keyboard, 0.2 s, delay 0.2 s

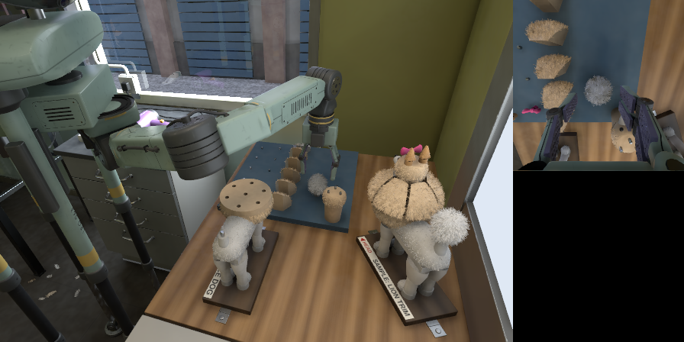R 137 522 733, 0 100 -1, 95 0 -31, 69. Base. Camera 631, -4 57 82, 100 7 0

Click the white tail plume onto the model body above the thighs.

> f13 q1
